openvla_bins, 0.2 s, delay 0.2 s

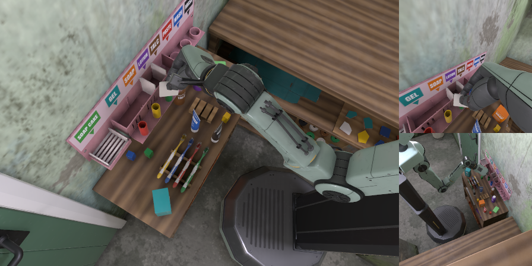R -71 -133 696, -56 28 78, 4 -93 36, 0, tips 19 46 148, 23 63 150, 8 54 76, -13 52 68. Camera 1654, 7 -36 -93

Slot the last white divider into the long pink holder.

113 133 125 126 140 155 0 129 128 128 128 128 128 128 128 128 128 128 127
